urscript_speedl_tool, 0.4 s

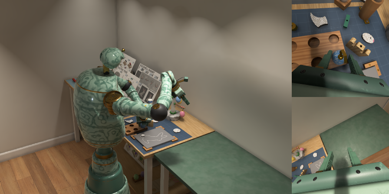R 248 900 1833, 58 80 17, 27 1 -96, 46. L -19 1328 2276, -3 83 56, 99 -3 11, 51. Base. Camera 1368, 0 43 90, 100 0 0

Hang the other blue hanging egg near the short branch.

speedl(in_tool([0.000, 0.000, 0.000, 0.00, 0.00, 0.00]), a=5) # right
rq_move(149) # right
speedl(in_tool([0.000, -0.001, -0.001, 0.00, 0.00, 0.00]), a=5) # left
rq_move(148) # left
set_base([0.000, 0.000, 0.000])
